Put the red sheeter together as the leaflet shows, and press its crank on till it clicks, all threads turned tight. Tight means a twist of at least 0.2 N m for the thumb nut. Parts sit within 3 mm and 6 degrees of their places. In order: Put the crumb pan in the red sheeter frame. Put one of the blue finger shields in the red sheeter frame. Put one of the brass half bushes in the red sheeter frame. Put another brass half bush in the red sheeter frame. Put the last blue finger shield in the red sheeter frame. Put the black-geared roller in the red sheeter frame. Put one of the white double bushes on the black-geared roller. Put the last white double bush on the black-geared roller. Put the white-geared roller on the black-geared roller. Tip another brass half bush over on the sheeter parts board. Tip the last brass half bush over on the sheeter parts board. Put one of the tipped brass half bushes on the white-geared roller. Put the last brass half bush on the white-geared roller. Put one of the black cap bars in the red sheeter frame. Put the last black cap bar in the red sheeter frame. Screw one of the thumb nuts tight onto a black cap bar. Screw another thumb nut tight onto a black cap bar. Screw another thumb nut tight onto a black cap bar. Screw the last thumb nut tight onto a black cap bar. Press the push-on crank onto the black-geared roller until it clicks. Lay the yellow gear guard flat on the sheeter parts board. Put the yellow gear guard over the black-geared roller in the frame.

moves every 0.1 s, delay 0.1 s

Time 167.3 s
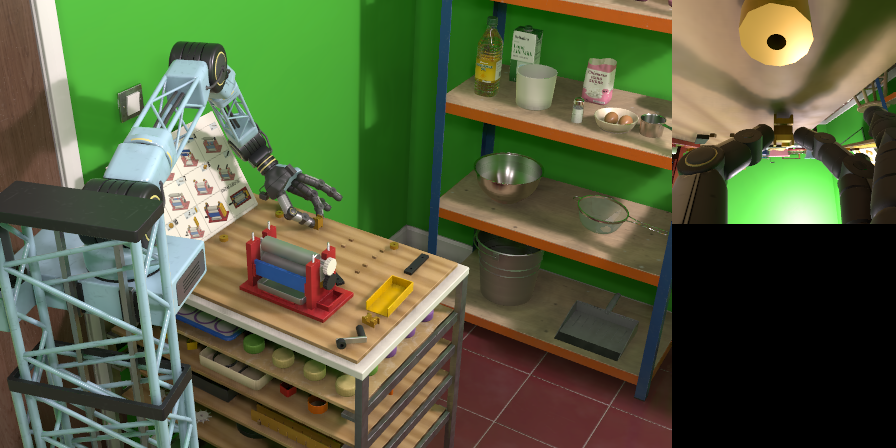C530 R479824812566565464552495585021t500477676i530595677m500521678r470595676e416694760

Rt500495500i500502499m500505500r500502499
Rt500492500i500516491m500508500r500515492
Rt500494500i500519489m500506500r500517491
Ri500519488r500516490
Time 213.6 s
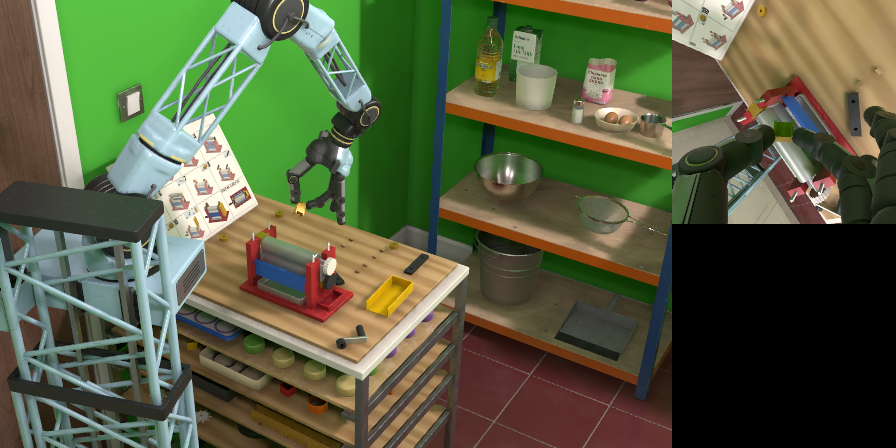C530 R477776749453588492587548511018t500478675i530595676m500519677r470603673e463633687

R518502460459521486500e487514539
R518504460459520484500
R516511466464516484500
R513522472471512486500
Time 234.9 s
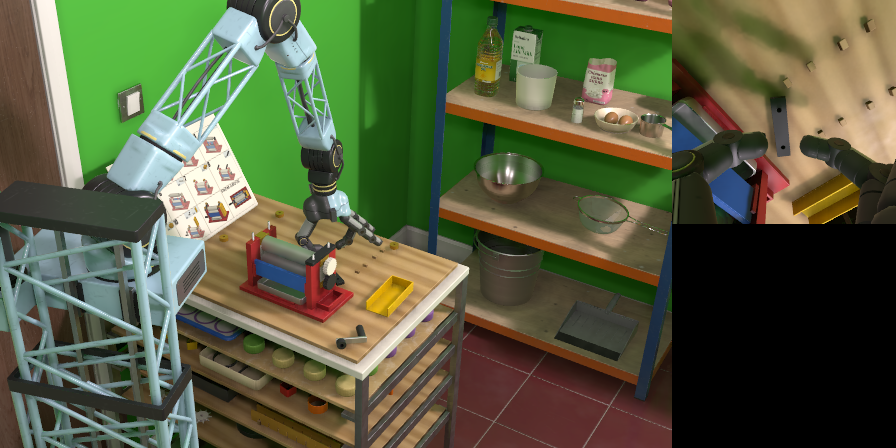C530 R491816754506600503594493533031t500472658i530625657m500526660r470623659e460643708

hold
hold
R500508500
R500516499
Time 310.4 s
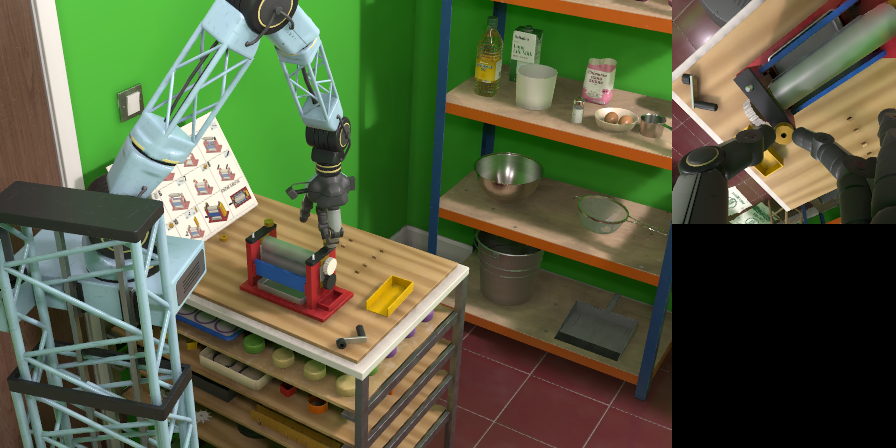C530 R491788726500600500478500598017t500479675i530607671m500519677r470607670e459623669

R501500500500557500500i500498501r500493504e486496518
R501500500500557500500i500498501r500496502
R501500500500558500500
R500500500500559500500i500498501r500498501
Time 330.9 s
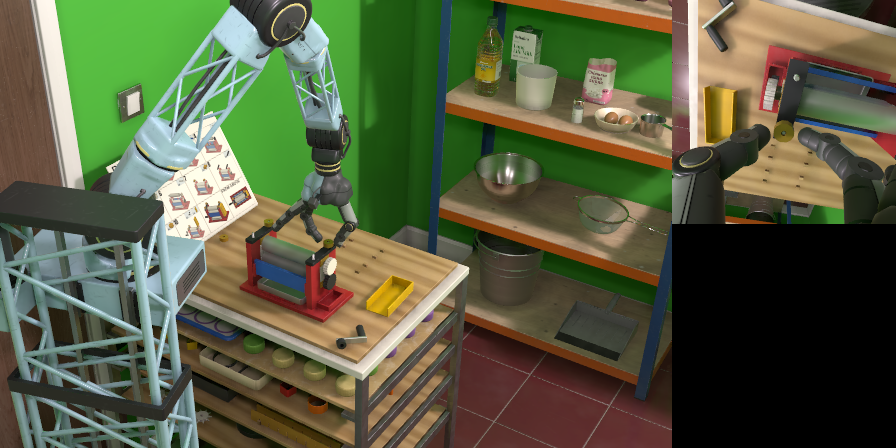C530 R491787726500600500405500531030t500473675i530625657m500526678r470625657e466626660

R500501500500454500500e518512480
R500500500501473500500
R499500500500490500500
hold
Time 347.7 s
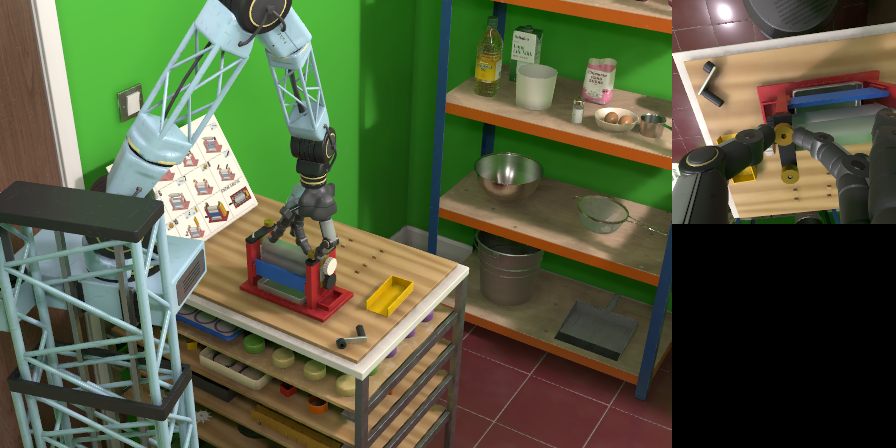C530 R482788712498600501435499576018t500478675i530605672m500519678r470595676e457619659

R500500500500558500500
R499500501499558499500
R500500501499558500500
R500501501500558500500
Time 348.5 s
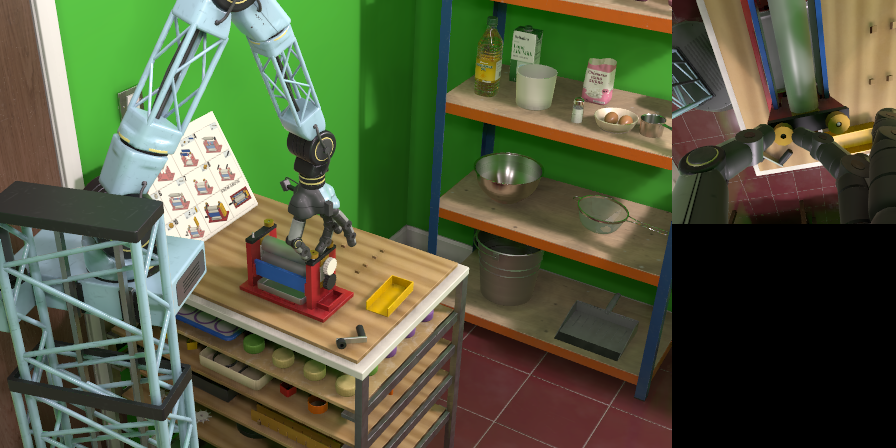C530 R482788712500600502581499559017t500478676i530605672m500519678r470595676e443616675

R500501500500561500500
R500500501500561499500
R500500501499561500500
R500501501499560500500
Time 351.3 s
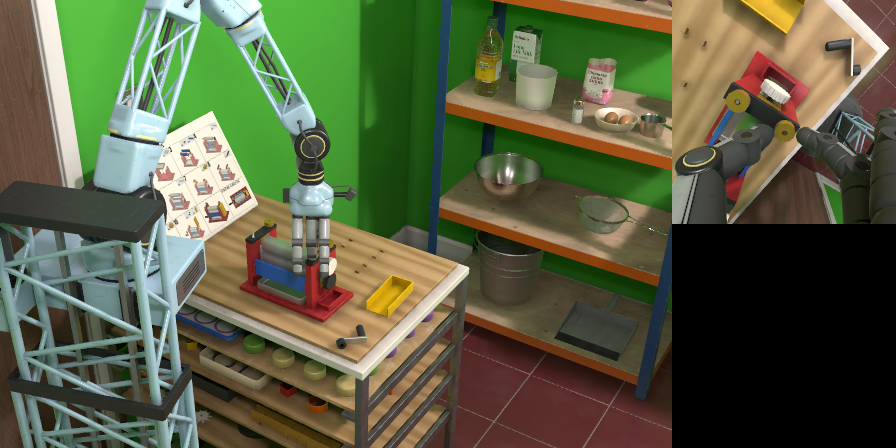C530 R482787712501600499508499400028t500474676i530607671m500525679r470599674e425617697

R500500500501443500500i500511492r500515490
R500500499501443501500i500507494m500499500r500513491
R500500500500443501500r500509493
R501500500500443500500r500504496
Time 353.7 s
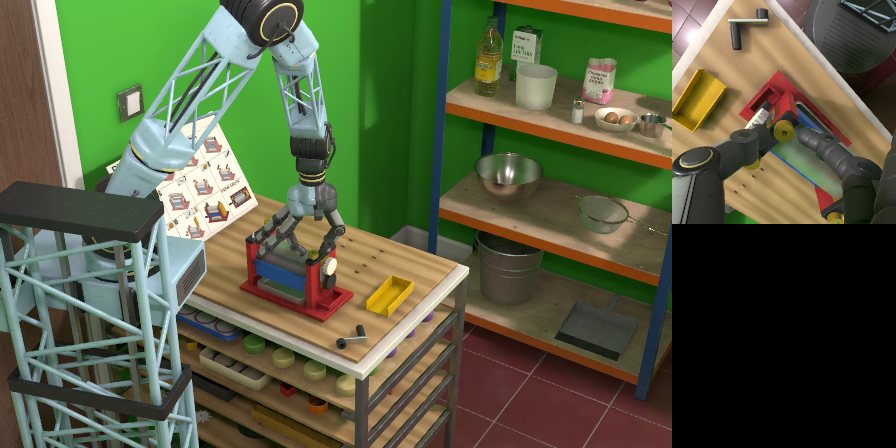C530 R482787712500600500401500484030t500472676i530622659m500526678r470625657e463622649

hold
hold
R500502500500501500500t500503500i500502498m500496500
R500504500500503500500t500505500m500495500
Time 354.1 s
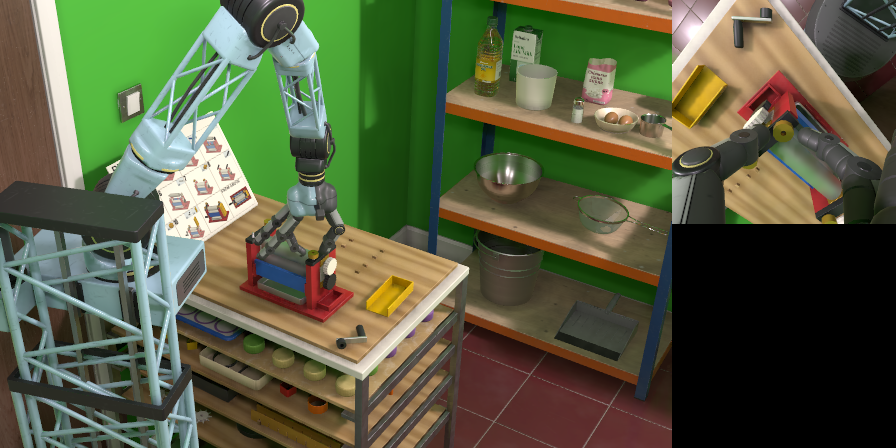C530 R482787712500600500402500482030t500472676i530622659m500526678r470625657e463622649

R500504500500505500500m500495500
R500502499500508500500t500505500i500503497m500496500
R500500499500518500500t500501500m500497499r500499501
R500499500500529500500t500505498i500501499m500491497r500496504
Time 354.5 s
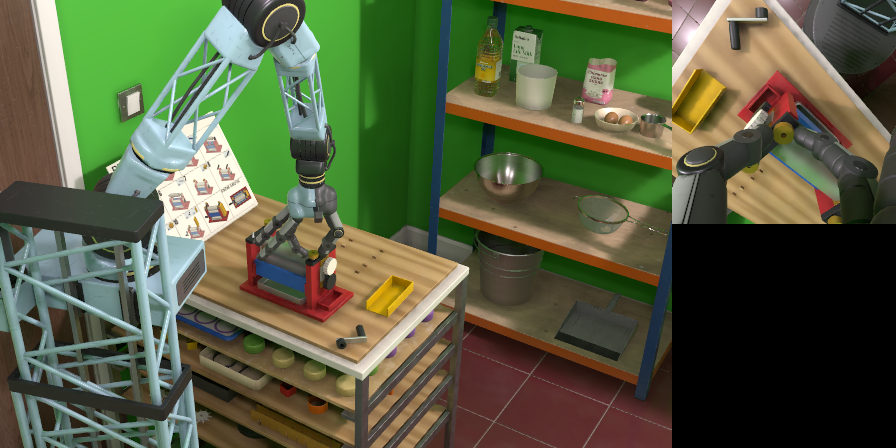C530 R482788712500600500401500489021t500476676i530621660m500521678r470625657e464623650

R499500501500542500500t500509497i500497502m500485494r500493506
R500500501500551500500t500510496i500494505m500483493r500493506
R500499500500556500500t500511496i500493505m500483494r500492506e484492520
R500499500500557500500i500495504m500484494r500492506
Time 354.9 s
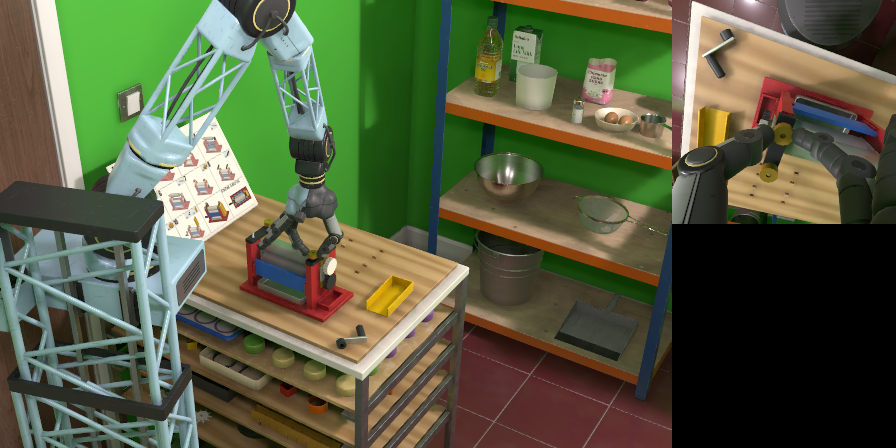C530 R482788712500600500409500541018t500477675i530615665m500519677r470619662e459620656

R500499500500558499500i500496503r500492506
R500499501499559500500i500494504r500492505
R500499501499559500500i500497502r500492505
R501500500500559500500r500493504
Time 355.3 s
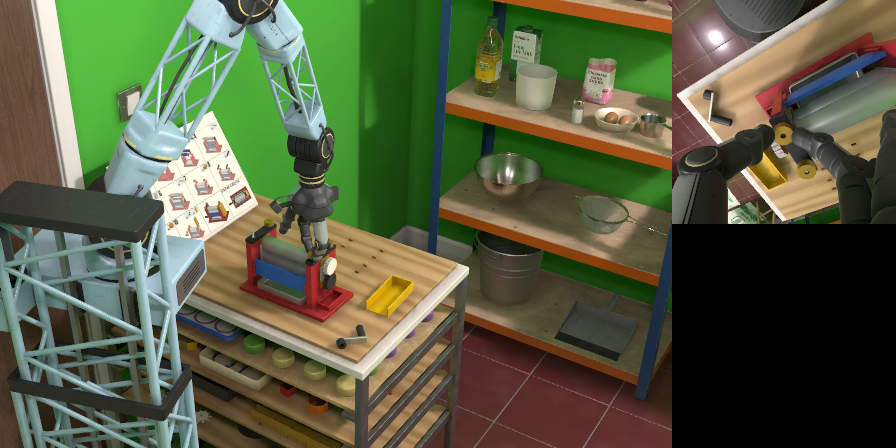C530 R482788712500600500468500595018t500478675i530610669m500518677r470610669e452617665

R500499500500559499500i500499501r500493504e486497517
R500499500500560500500
R500500500500560500500r500495503
R500499500500559500500i500501499r500496502
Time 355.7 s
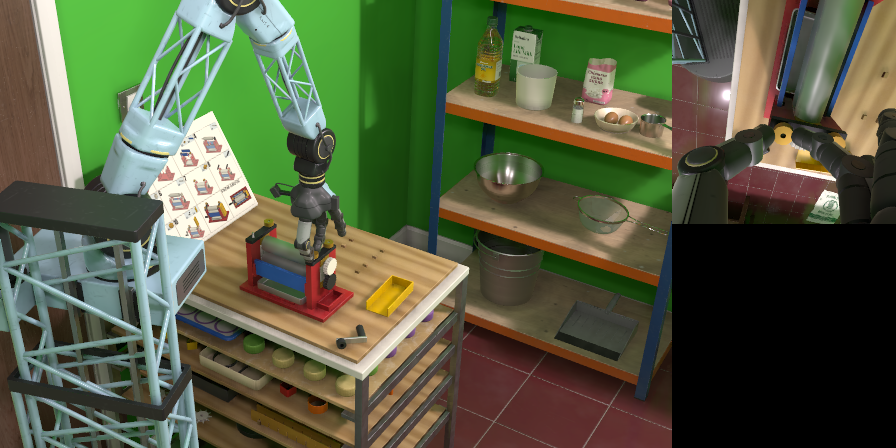C530 R482788712500600500549500587018t500478675i530607671m500519677r470602673e446616672

R500499500500559499500
R500499500500559500500i500501499
R500499500499559500500i500497502r500499500
R500499500499559500500
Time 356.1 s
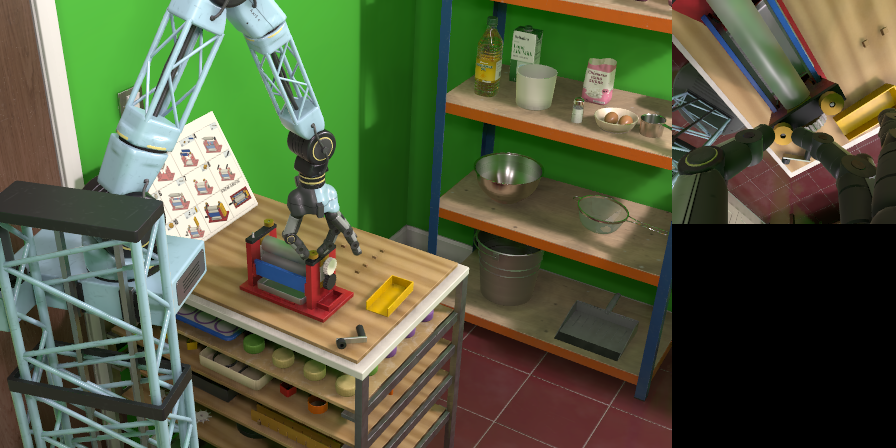C530 R482788712500600501597500522018t500478675i530607670m500519678r470598676e440616680

R499499500500560500500i500496502r500498500
R499499500500560499500i500499500r500498501
R499500500500559500500
R499500501499559500500i500497501
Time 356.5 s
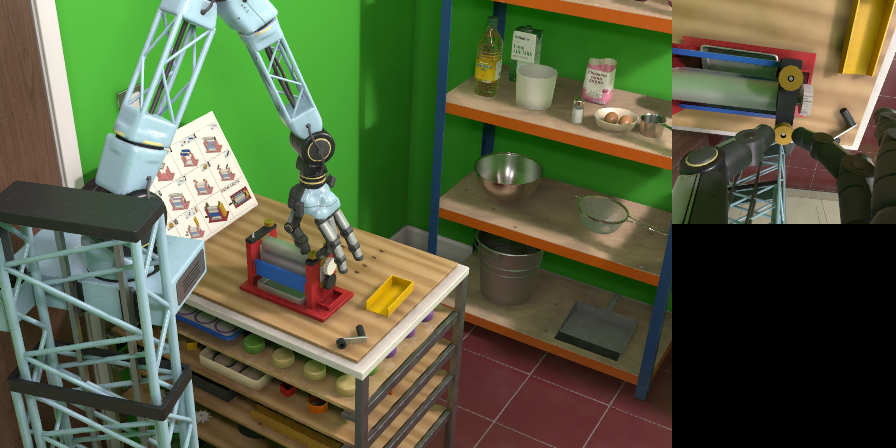C530 R482788712500600501581500442018t500478675i530603673m500519678r470595676e434616688

R499500500499559500500i500495502
R499499500499559500500i500495503e484504520
R499499500500559500500i500494503
R499500500500558500500
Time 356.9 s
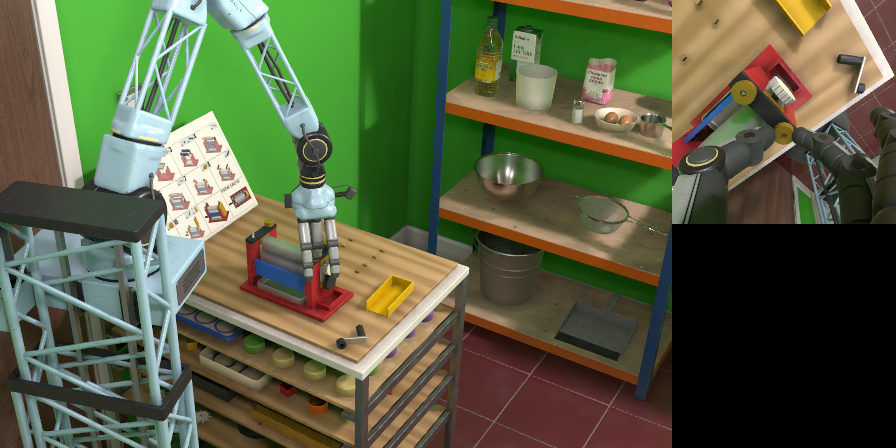C530 R482788712500600500512500401017t500478675i530600674m500519678r470595676e428618696

R499500501499557500500i500498501m500483493
R499500501499556500500i500498500
R499500501500542500500
R499500501500521500500
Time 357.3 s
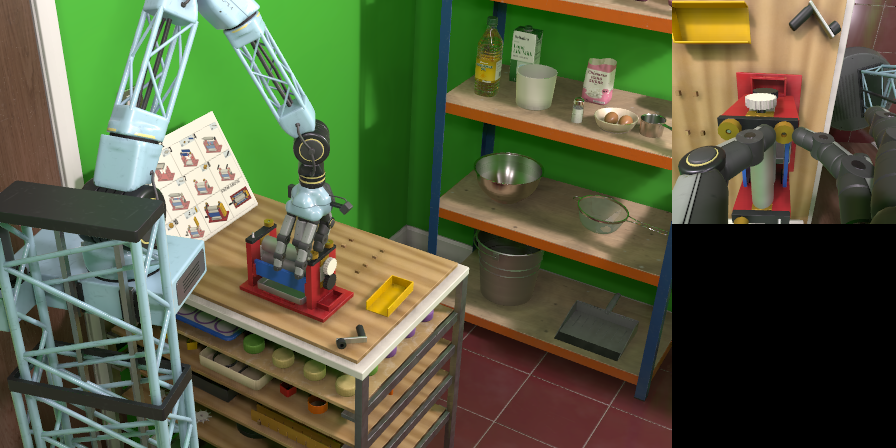C530 R482788712500600500436500423017t500479675i530596676m500519678r470595676e421621705

hold
hold
Rt500509497
R499499501500498500500t500504499m500492498
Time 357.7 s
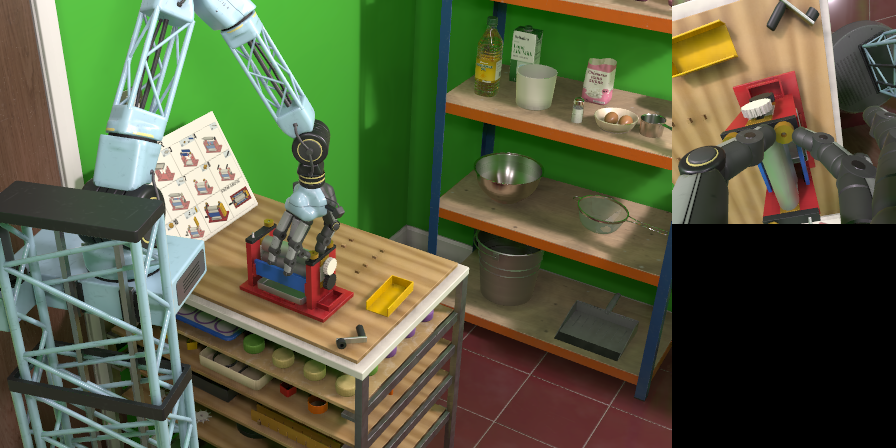C530 R482788712500600500423500437017t500479675i530594676m500519678r470595676e419622707

R499499501500495500500t500499500m500500501
R500498500500487500500m500501500
R500498500499476500500t500499500
R500499499500461500500t500499500m500500499
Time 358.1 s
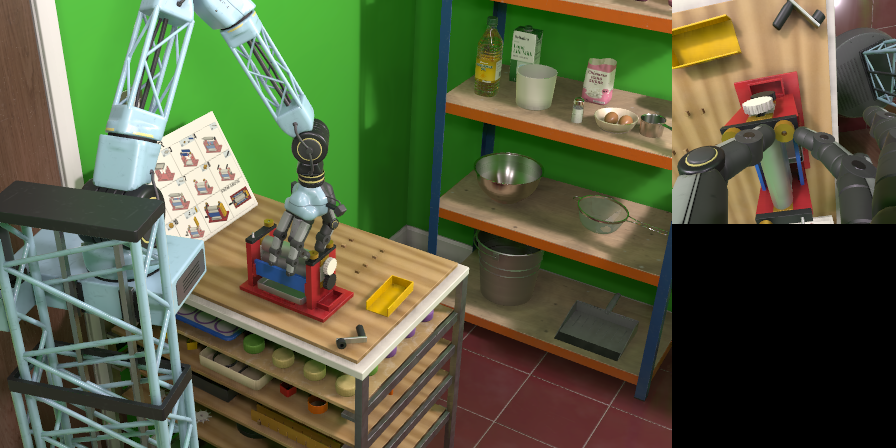C530 R482788712500600500430500428020t500478675i530594676m500521679r470595676e420621706

R500499499500449500500t500498500i500502499m500502499r500502499
R501499499500443500500t500496500m500504499
R501499500500442500500t500496500m500504500
R500500500500442500500i500511494r500511494
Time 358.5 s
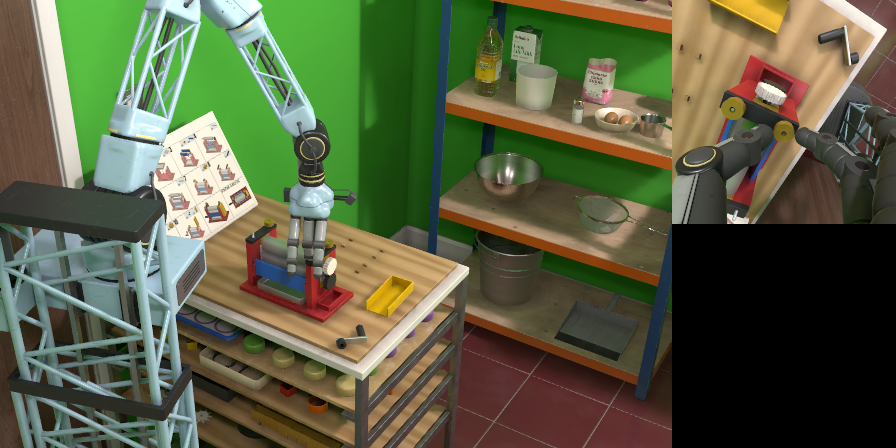C530 R482787712501600500494500400025t500475675i530595675m500524678r470596676e424618699

R500500500500442501500i500519489r500517490e517495476
R500500500500442501500t500498500i500518490r500519489
R501499500500442500500t500499501i500517489r500516489
R500500500500442500500i500512491r500512491
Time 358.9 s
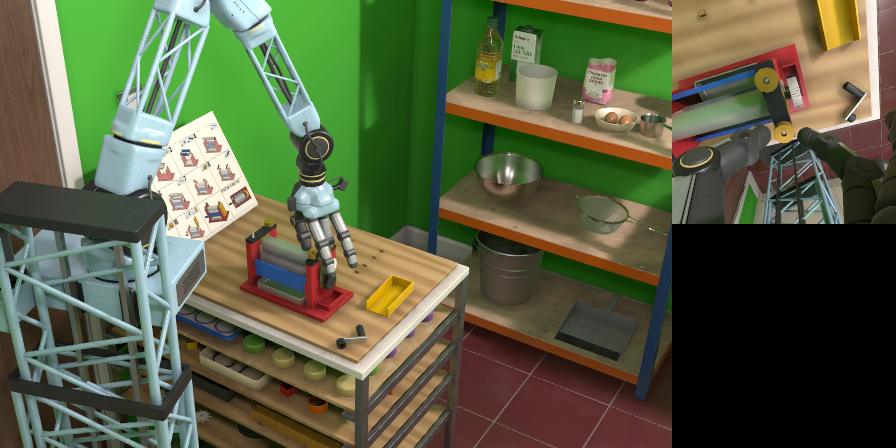C530 R482787712500600500568500427029t500473675i530614665m500525678r470614666e431616690

R500500500500441500500r500508493
R500500500500440501500i500505496
R500499500500440501500
R500500500501440501500r500504496
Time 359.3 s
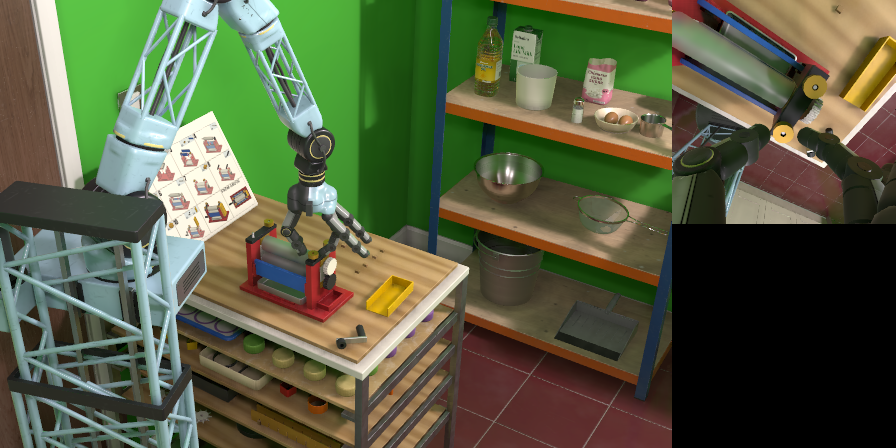C530 R482787712500600499600500502030t500472676i530625657m500525678r470621660e436616683

R500500500501440501500
R500500500500440500500r500505496
R500500500500439500500e517501479
R499500500500440500500
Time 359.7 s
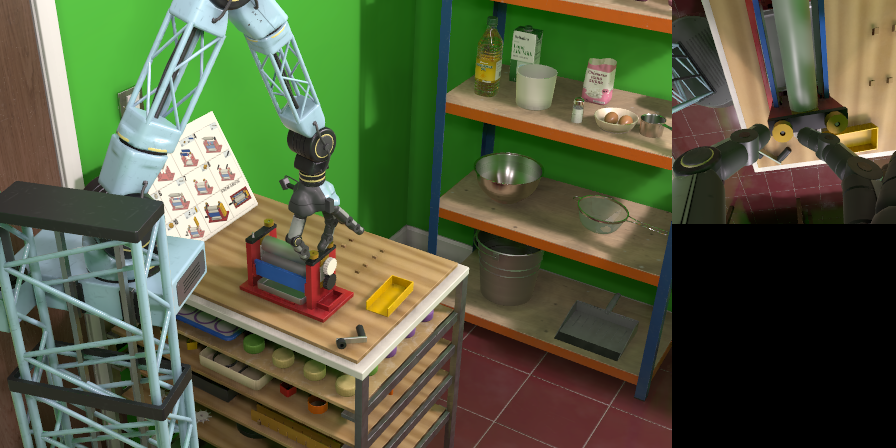C530 R482787712500600500564500577030t500472676i530625657m500525678r470623658e442615676

R500500499500442501500r500501499
R500500500500443501500
R499500500500442501500
R500500500500442500500
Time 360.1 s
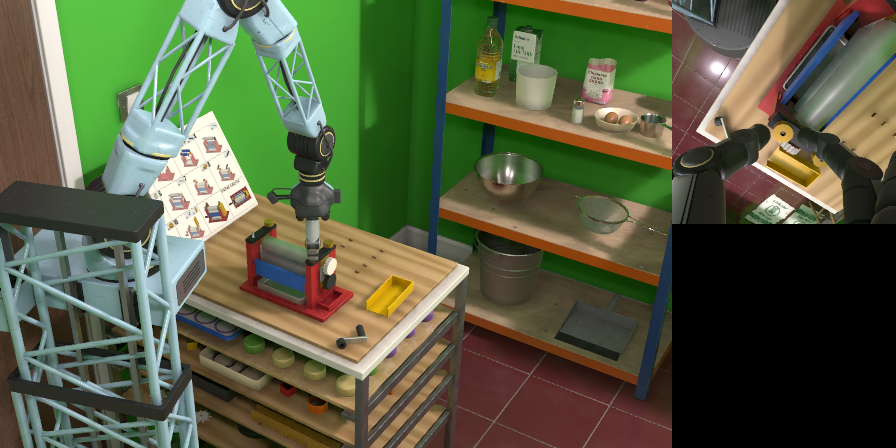C530 R482787713500600500487500599030t500472676i530625657m500525678r470625657e449616668

R500500499500443500500
R500500500500443501500
R499500500500444501500
R500501499501445501500e519509476
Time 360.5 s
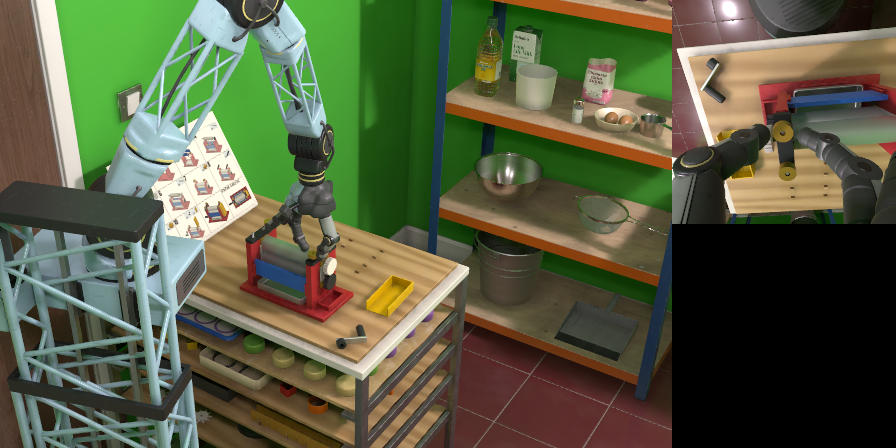C530 R482787712500600500419500559030t500472676i530625657m500526678r470625657e455618660

R500501499501445500500
R500500499500447500500
R500500500500465500500
R500500501500485500500
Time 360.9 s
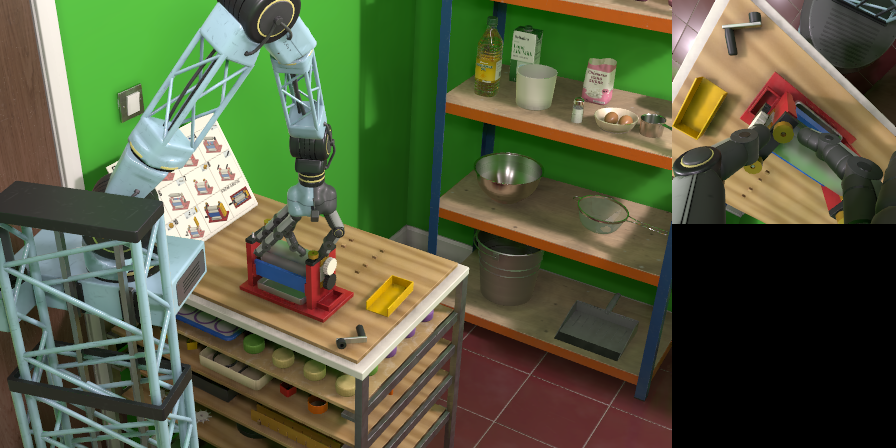C530 R482787712500600500401500488030t500472676i530625657m500526678r470625657e462621651

hold
hold
hold
R500502499500502500500t500504500m500497500
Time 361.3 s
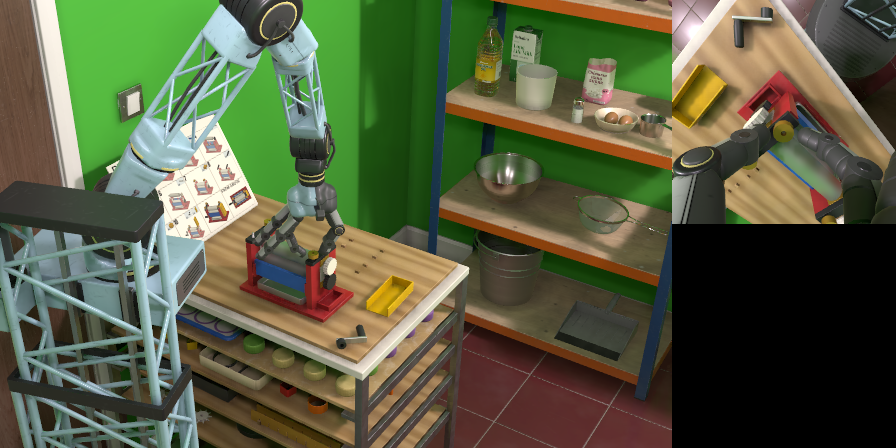C530 R482787712500600500402500482030t500472676i530625657m500526678r470625657e463622650

R500503500500503500500t500506500m500495500
R499503500500505500500m500495500
R500501500500508500500t500501500m500499500
R499500500500518500500t500503499i500499501m500496499r500498502e497498504
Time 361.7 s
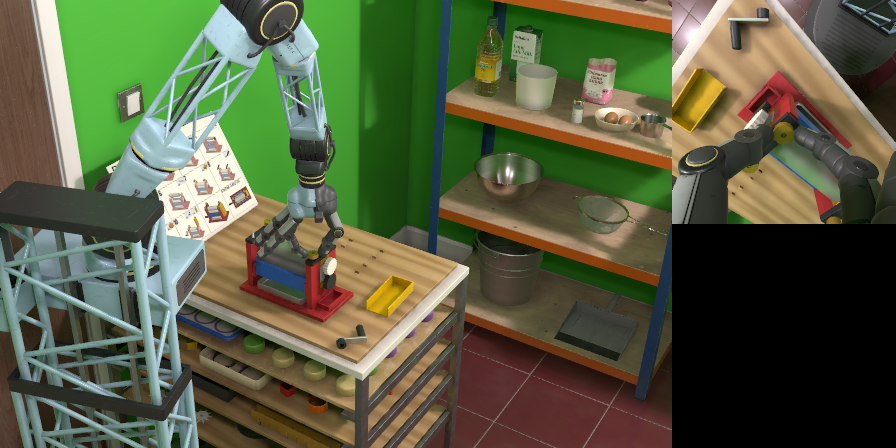C530 R482788712500600500401500487021t500477676i530625657m500521678r470625657e463622651

R500500500500529500500t500508497i500496504m500489496r500495504
R500500501500542500500t500512495i500492507m500483493r500493506
R500500501500551500500i500491507m500485494r500493506
R500499501500556500500t500511496i500492507m500484494r500492506
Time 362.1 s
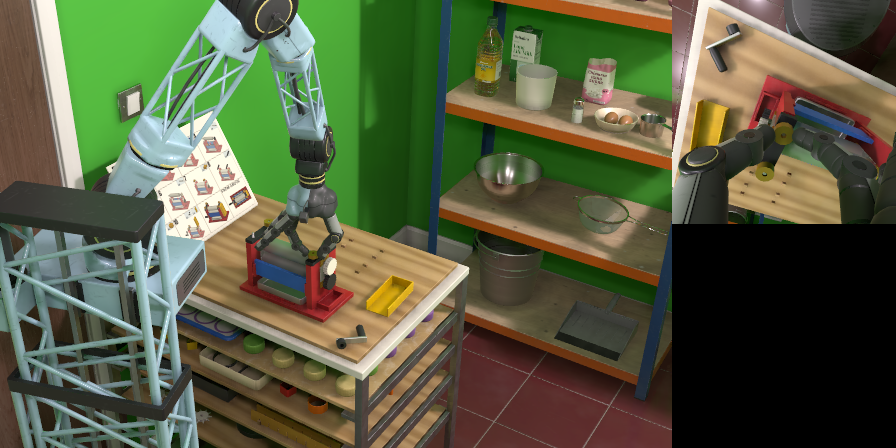C530 R482788712500600500405500533018t500478675i530620662m500519677r470620661e460621654

R500499500500557500500i500492506r500492506
R500499500500558500500i500492505r500492506
R500499501500559499500i500492505r500492505
R500499501500559500500i500494504r500493505
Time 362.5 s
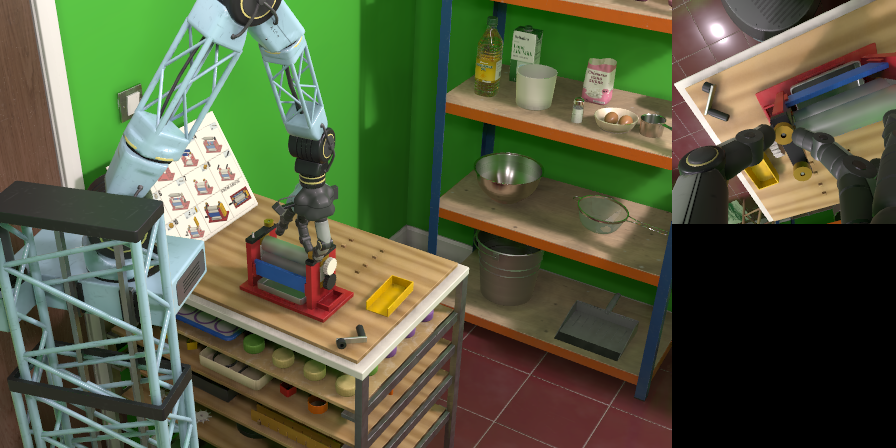C530 R482788712499600500458499591017t500478675i530609669m500519677r470611668e454618663

R500499501500559500500i500493504r500496502
R500499500500559500500t500512496r500497502
R500499500499559500500i500497502r500501499
R500499500499560500500i500497501
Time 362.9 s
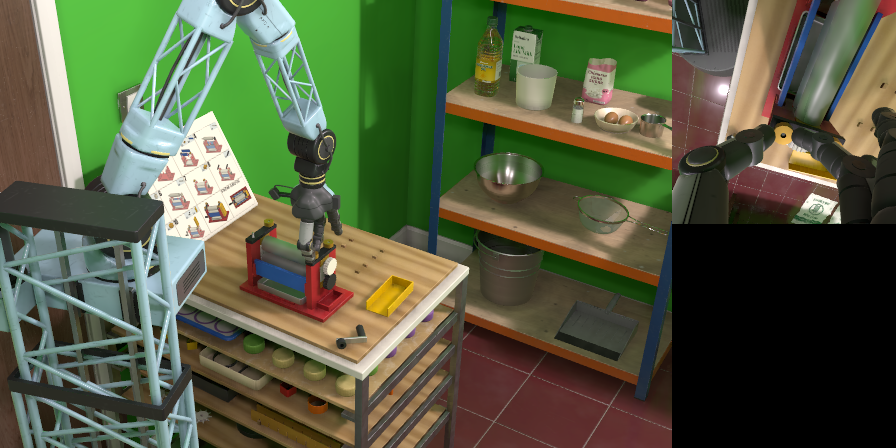C530 R482788712500600501539500592017t500478675i530602674m500519677r470602674e447616671

R500500500500560500500
R500499500500559499500
R500499500500559499500i500497501
R500499501500559500500t500511496i500496502e487500517
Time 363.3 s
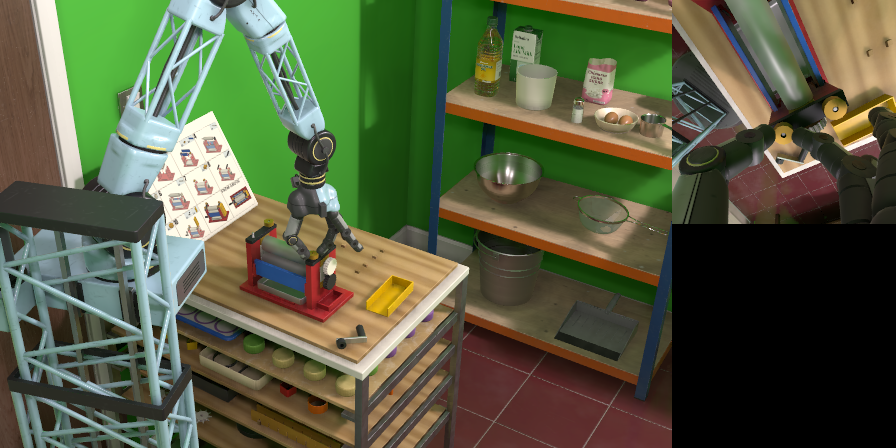C530 R482788712500600500595500532017t500478676i530599674m500519677r470603673e441616679

R500500500500560500500
R500500500500559500500
R499500500499559500500
R499500500499559500500
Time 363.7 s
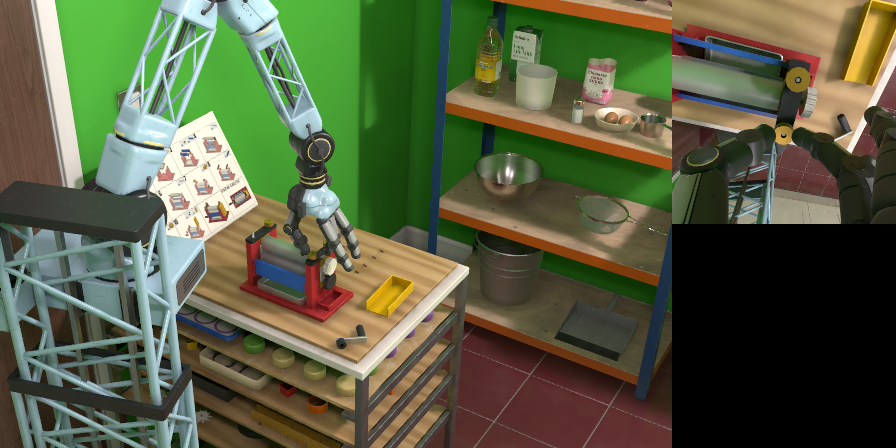C530 R482788712500600501587500451017t500479675i530595676m500519677r470603673e435616686

R500500500499559500500
R499500500500559500500
R499500500500558499500e485504518
R499500500500557499500
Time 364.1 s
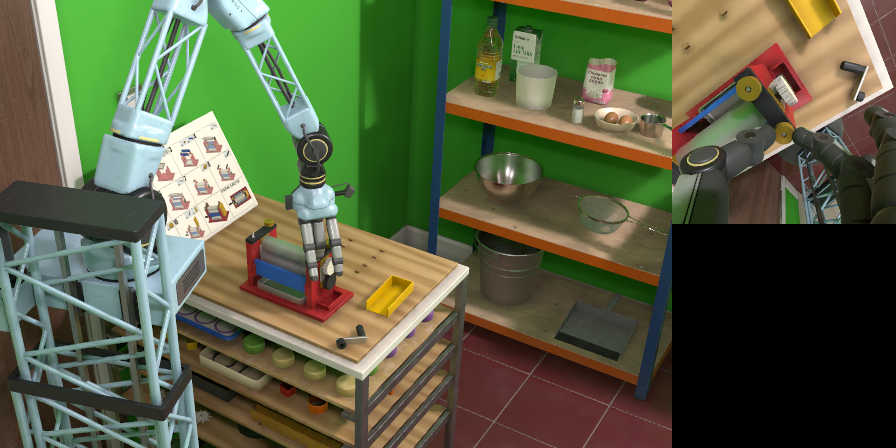C530 R482788712500600500523500403017t500479675i530595676m500519677r470603673e429618695

R499500501499556500500
R499500501499556500500
R499499501500556500500
R499499501500545500500
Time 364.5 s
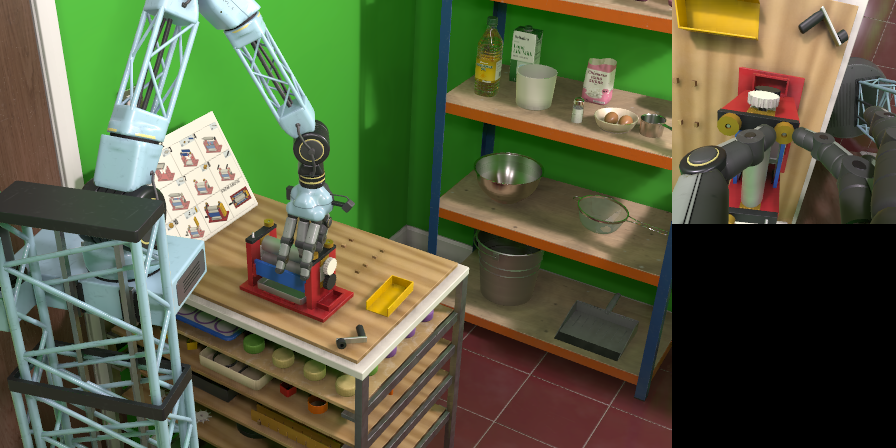C530 R482788712500600500446500416017t500479675i530595676m500519677r470603673e423620703

R500500501500524500500
R499500501
hold
hold
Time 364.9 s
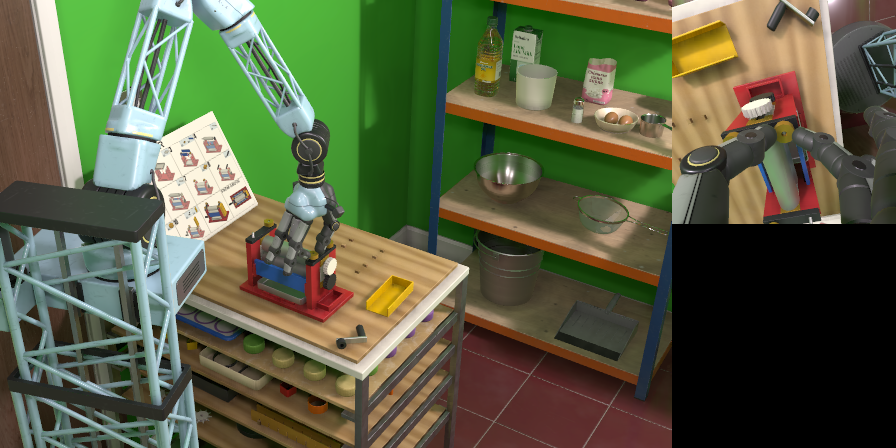C530 R482788712500600500423500437016t500480675i530595676m500519677r470603673e419622708

R499501500500498500500t500507498m500488496r500504498
R500500500500495500500t500502500m500496499r500501499
R500499500500487501500t500499500m500501500r500499500
R500499500500476501500r500499501
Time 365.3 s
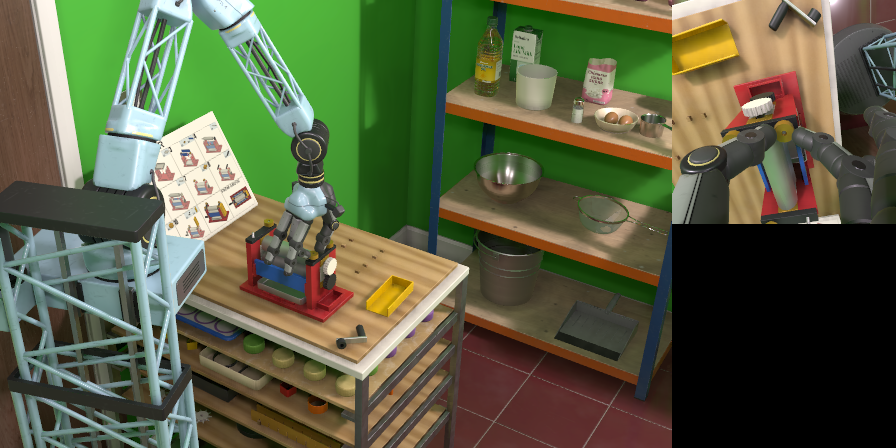C530 R482788712500600500425500434017t500479675i530595676m500519678r470604673e418622708

R500499499500461500500t500499500m500501500
R500499499500449500500t500499500m500501500
R500499499500443500500t500496500i500504498m500503500r500502499
R501500500500442500500t500494500m500504500e518493475
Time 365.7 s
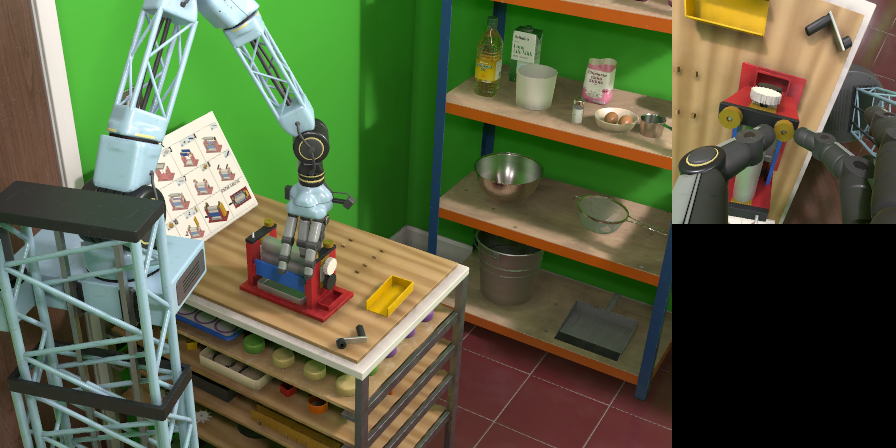C530 R482787712500600500473500404020t500478675i530595676m500521678r470604673e422619702

R501499500500442500500t500495500i500509495r500506496
R501499500500442500500i500516490r500509494
R500499500500442500500i500519488m500501500r500514489
R500500500500443500500i500518488m500501500r500512491
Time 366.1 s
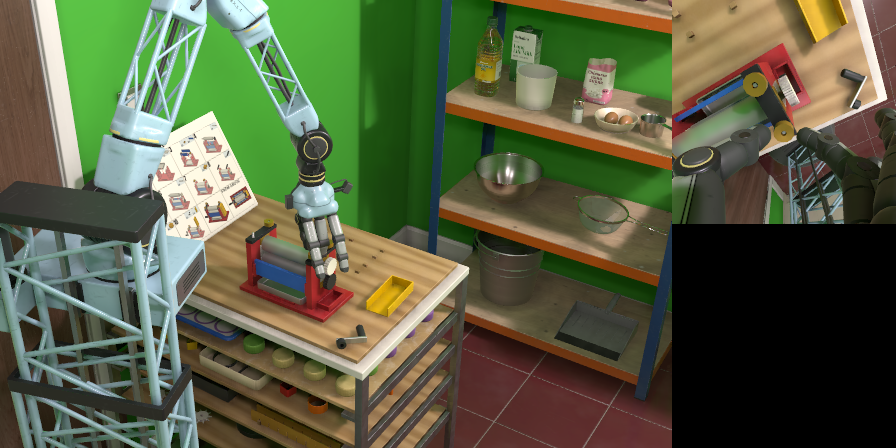C530 R482787712501600500552499415028t500473675i530607669m500525678r470610669e429617693

R500500500500442501500t500499500i500512491r500507494
R500500500500441501500i500507494r500505496
R500500500500440501500r500507494
R500500500501440501500
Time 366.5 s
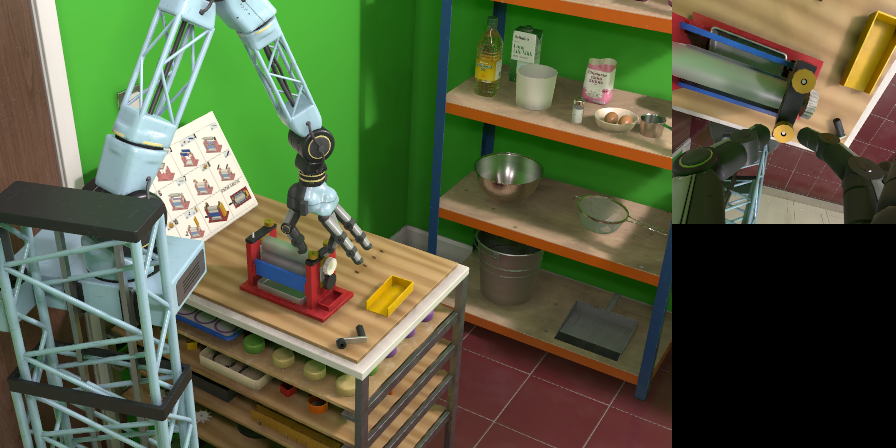C530 R482787712500600499598500481030t500472675i530623659m500525678r470619662e435616686

R500500500501439501500i500501499r500504496
R500500500501439500500
R500500500500440500500e516500479
R499500500500440500500
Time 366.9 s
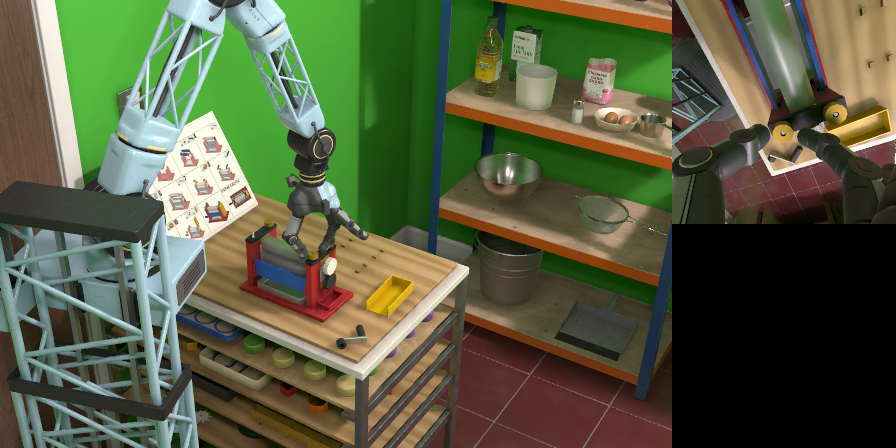C530 R482787712500600500579500562030t500472675i530624657m500525678r470621660e441615678

R500500500500441501500r500503497
R500500500500441501500r500503497
R500500500500442500500
R500500499500443500500r500503497
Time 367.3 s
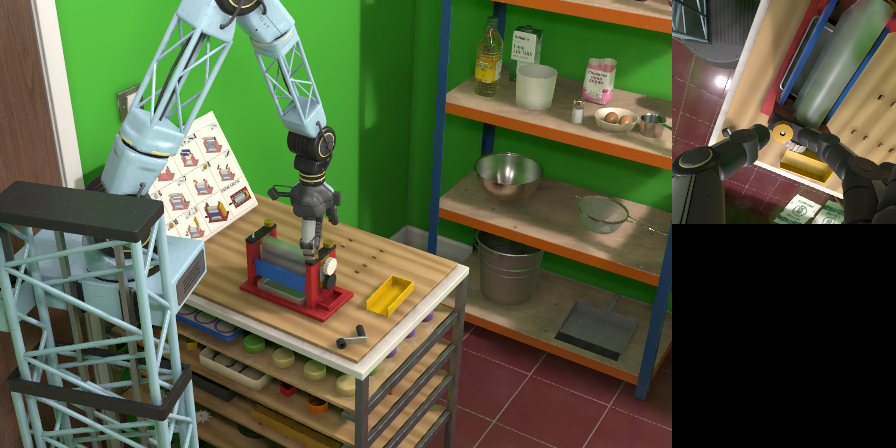C530 R482787712500600500507500600030t500472675i530624657m500525678r470619662e447616670

R499500499500443501500r500503497
R500500500500443501500r500503497
R500501500500442501500r500503497
R500500500501442500500r500503497e518507476
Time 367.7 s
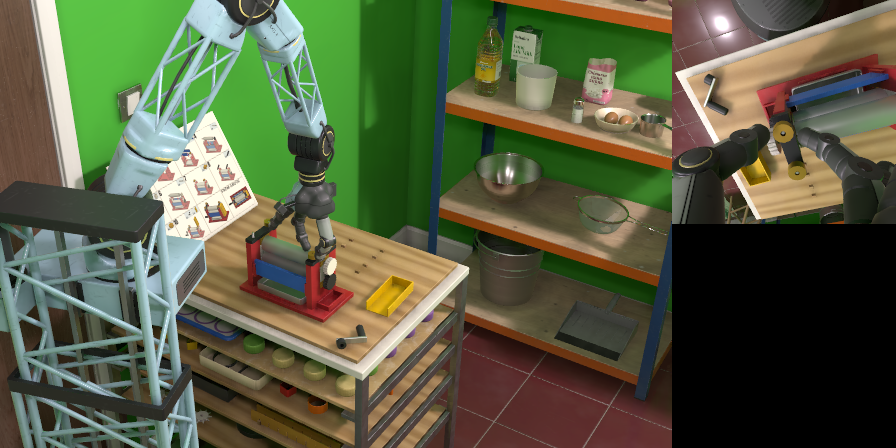C530 R482787712500600500433500574030t500472675i530624657m500525678r470617664e453618663

R499500500501443500500r500504496
R500500499500444500500
R500500500500448500500r500506495
R500501500500467500500
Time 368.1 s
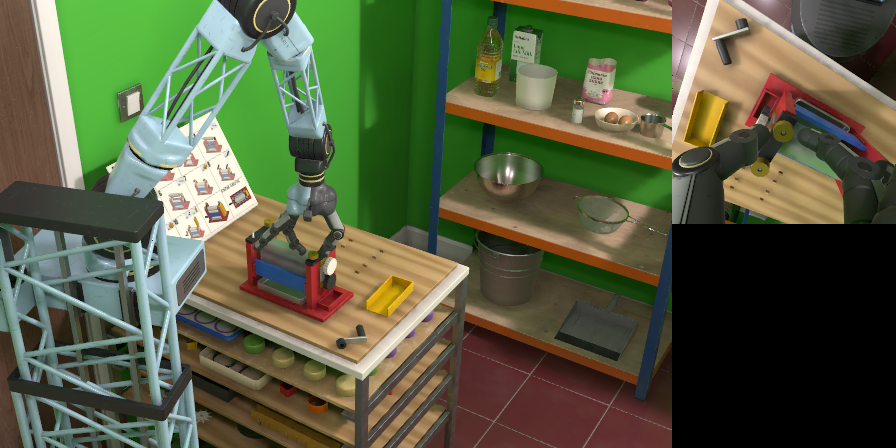C530 R482787712500600500400500503030t500472675i530624657m500525678r470615665e460620654

R500500499500487500500
Rr500505496
Rr500505496
Rr500505496
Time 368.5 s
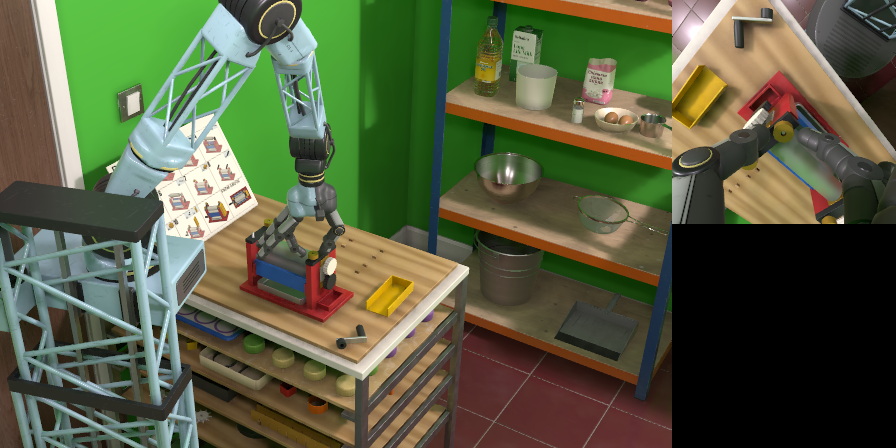C530 R482787712500600500402500482030t500472675i530624657m500526678r470619662e462622650

R500501500t500503500m500497500r500504496
R500503501500502500500t500504500m500496500r500503497
R500504501500504500500m500496500
R500502500500506500500t500504500m500496500
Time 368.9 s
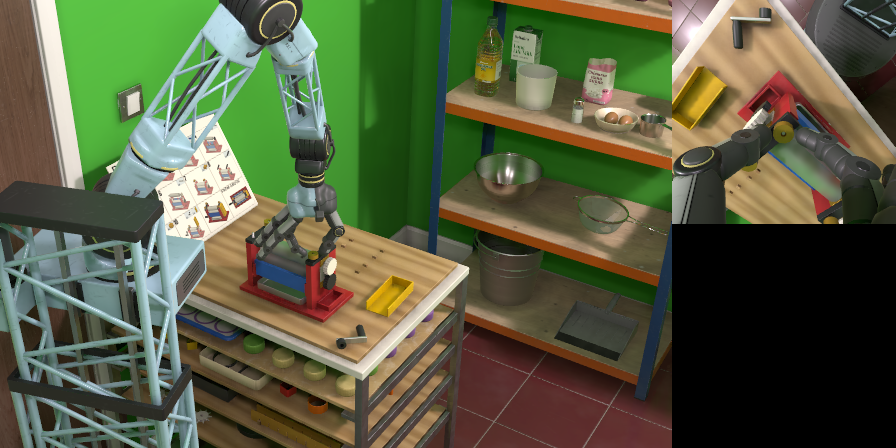C530 R482788712500600500401500484025t500475675i530624657m500523678r470624658e463622651

R500500500500512500500t500504500m500496500
R500499500500523500500t500502500m500496499r500499501
R500500501500536500500t500505498i500495504m500490496r500494505
R500500501500547500500t500509497i500493506m500484494r500493506
